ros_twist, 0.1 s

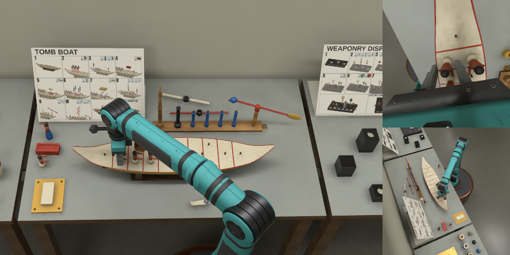R 445 284 119, -10 2 -100, 98 -14 -10, 42. Camera -588 331 1696, 57 -17 -81, -22 -97 5

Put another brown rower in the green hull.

twist: {linear: {x: -0.002, y: 0.000, z: 0.099}, angular: {x: 0.00, y: 0.00, z: 0.00}}
gripper: {position: 0.042}
